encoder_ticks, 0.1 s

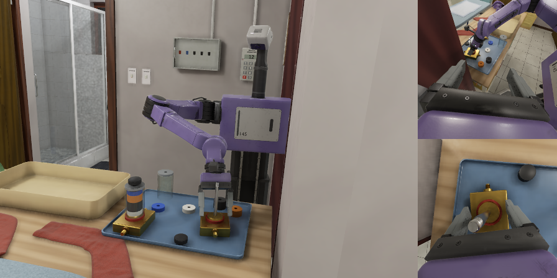R joints 102 43 67 101 -91 -64 -105, 607 -156 66, 48 9 -87, 16 -99 -1, 78. L joints 163 82 43 133 -24 -57 158, 392 130 338, 26 -83 -49, -97 -24 -9, 94. Torso joints 784. Base. Camera 1495 -147 521, -97 -5 -24, -6 100 5
3208,2532,2809,3192,1008,1316,850,78,3904,2984,2536,3557,1779,1405,3842,94,784,0,0,2048

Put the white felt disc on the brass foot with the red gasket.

3230,2576,2809,3263,1002,1277,909,74,3906,2984,2538,3558,1779,1404,3845,94,783,0,0,2048
